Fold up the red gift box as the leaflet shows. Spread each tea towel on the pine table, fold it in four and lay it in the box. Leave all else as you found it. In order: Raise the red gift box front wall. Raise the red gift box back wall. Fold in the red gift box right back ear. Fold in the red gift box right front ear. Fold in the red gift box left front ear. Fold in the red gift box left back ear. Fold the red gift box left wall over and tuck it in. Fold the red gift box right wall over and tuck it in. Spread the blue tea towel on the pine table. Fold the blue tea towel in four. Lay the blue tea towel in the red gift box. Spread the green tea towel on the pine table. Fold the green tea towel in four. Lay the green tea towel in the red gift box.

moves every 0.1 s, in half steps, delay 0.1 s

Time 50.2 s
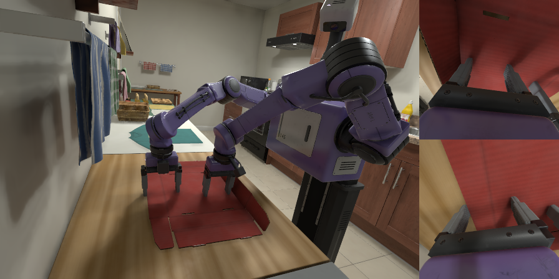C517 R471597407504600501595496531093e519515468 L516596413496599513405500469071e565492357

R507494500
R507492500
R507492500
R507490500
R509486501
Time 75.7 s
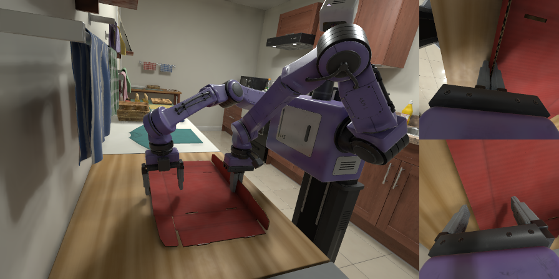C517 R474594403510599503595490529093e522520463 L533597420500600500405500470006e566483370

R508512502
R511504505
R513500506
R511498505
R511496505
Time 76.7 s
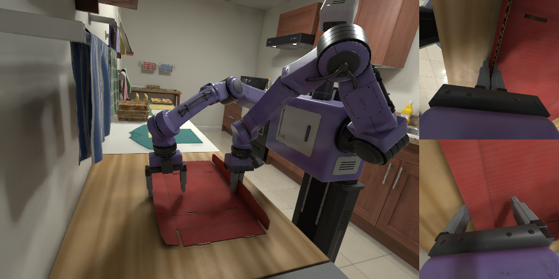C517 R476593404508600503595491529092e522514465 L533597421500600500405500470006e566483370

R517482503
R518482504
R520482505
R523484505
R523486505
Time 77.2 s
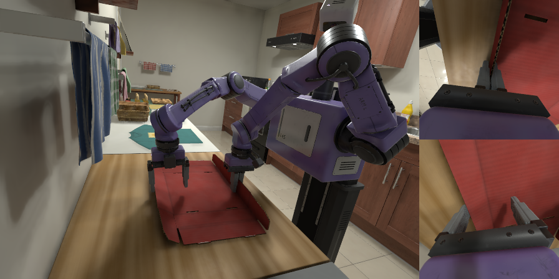C517 R478589404508600502595492529092e522509467 L534597421500600500404501470006e566483370

R523488505
R523488505e497486512
Re496492510
hold
hold
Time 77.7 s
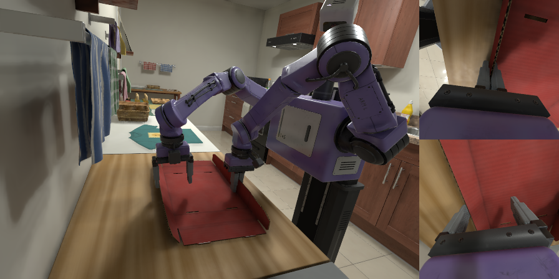C517 R481586405508600503595491529091e522505469 L534597421500600500405501470006e566483370

hold
R509502501501498494495
R511500502501498494485
R511500502502500492500
R511500502502500492487
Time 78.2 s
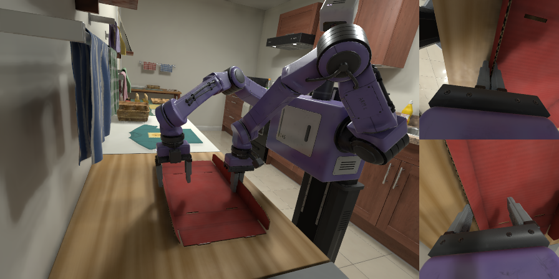C517 R482586405510599503595490529077e522506469 L534597421501600500405501470006e566483370

R511500502504500490500
R511500502502500492487
R511502502502500492500
R511502502502498492487
R511506502
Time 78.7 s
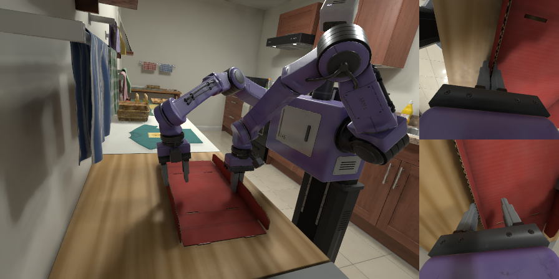C517 R483585406514599504595486529041e522507468 L534597421500600500405501470006e566483370

R511508502501500494489
R513510501500500496500
R515514502
R517516503
R518520504
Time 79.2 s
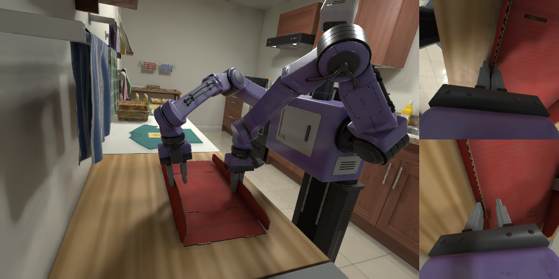C517 R485586406516599505594483529030e522507469 L534597421500600500405500470006e566483370

R520522505
R517524506501500498497
R516522505501500498497
R514520504
R511518505
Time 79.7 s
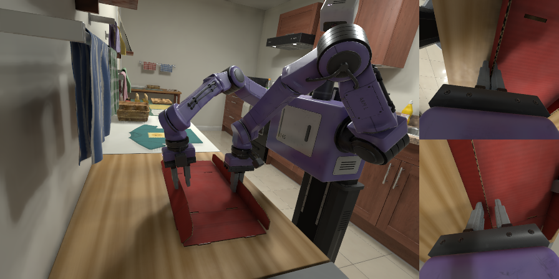C517 R488589407515599504594484529028e522505470 L534597421500600500405500470006e566483370

hold
R508516502
hold
hold
R502506501
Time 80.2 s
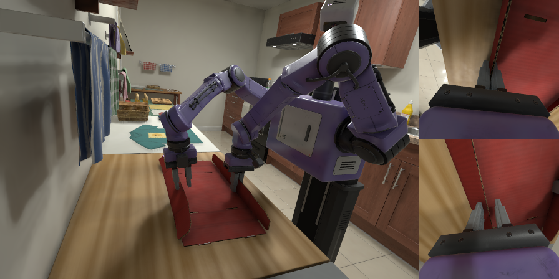C517 R488590407515599504594484529028e522505470 L534597421500600500405500470006e566483370

R494498499 L497502498
R486490496501498498500
R480484495500500500500 L498504499
R475482491500500504500
R470480491500500504500
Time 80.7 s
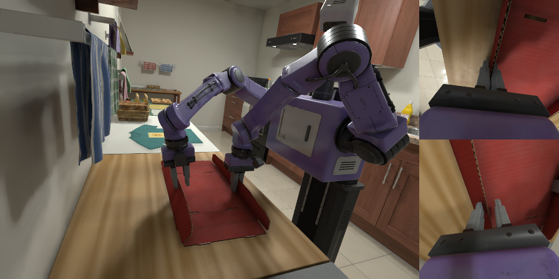C517 R486588406515599504594484529027e522506469 L534597421500600500405500470006e566483370

R469480490499500506500
R462478493495500509500
R439472512489500510500
R418466534482500510496
R422472551482500506500
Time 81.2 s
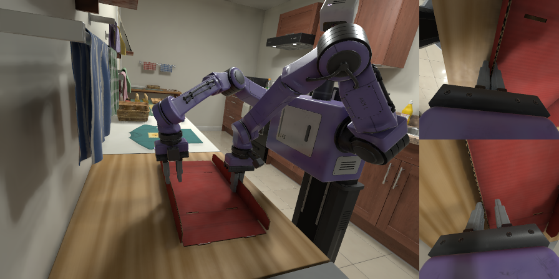C517 R478583406510600501595491530027e521506471 L533597421500600500405500470006e566483371

R442482556486500503494
R459490559490500501500
R462494566490500501500
R460496576490500501500
R457498581488502500495
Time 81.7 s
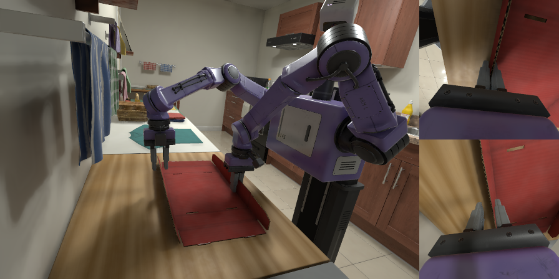C517 R466579418507599491595496530021e517502483 L533597421500600500405500470006e566483371

R455504588488502500500
R454508589488500500497
R456514590488500500500
R460520588489500498500
R465530580489500498500
